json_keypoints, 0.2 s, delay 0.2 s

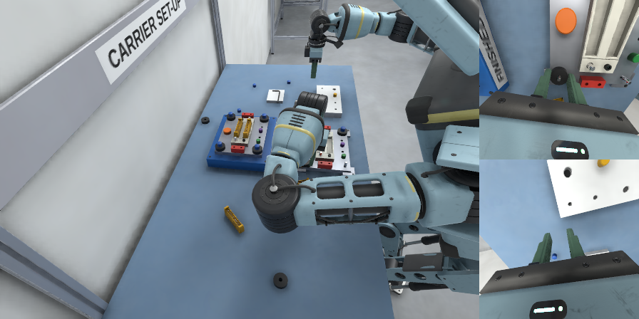R 601 -326 77, 0 0 -100, -39 92 0, 30. L 420 120 31, 0 0 -100, -97 -23 0, 31. Base. Camera 195 707 670, 46 -53 -71, -81 -58 -9
{"right": {"points": [601.2, -326.6, 196.6, 610.6, -349.4, 76.5, 591.1, -303.3, 76.7]}, "left": {"points": [420.1, 120.5, 150.7, 395.4, 114.4, 30.7, 445.4, 126.4, 30.8]}, "base": [0.0, 0.0, 0.000]}

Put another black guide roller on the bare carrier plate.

{"right": {"points": [601.4, -326.5, 196.6, 612.7, -353.9, 76.5, 589.3, -298.6, 76.7]}, "left": {"points": [420.2, 120.6, 149.7, 387.2, 112.4, 29.7, 453.7, 128.4, 29.8]}}
